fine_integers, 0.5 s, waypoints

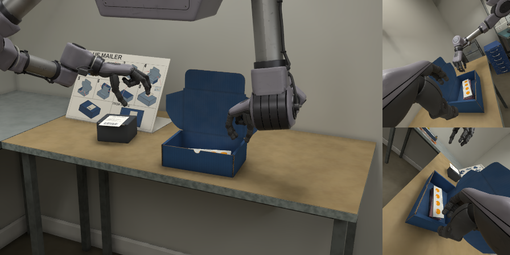R 317 -120 914, 15 1 -99, 25 97 4, 29, tips 15 24 125, 22 68 125, 5 68 125, -11 40 66, -27 38 59. L 251 206 1023, 16 -43 -89, -42 78 -46, 66, tips 15 -7 125, 24 -87 125, 5 -88 126, -11 -40 66, -27 -38 59. Base. Camera -1052 -482 1415, 88 34 -32, 36 -93 1
31677,-12033,91395,3772,29717,386,2893,1497,2436,12458,2237,6814,12528,500,6844,12522,-1132,4014,6566,-2708,3774,5905,25122,20638,102317,-7101,29145,-7317,6553,1465,-680,12454,2417,-8714,12512,500,-8752,12555,-1128,-3975,6592,-2709,-3781,5910,0,0,0

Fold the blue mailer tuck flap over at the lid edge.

33598,-11163,86567,-187,29310,488,1932,1494,2586,12398,2221,6735,12487,500,6774,12481,-1132,4014,6666,-2708,3774,6005,34990,19848,106360,-9827,26255,-11894,6575,1473,-666,12453,2414,-8731,12511,500,-8731,12555,-1126,-3976,6582,-2744,-3813,5932,-8,-7,0
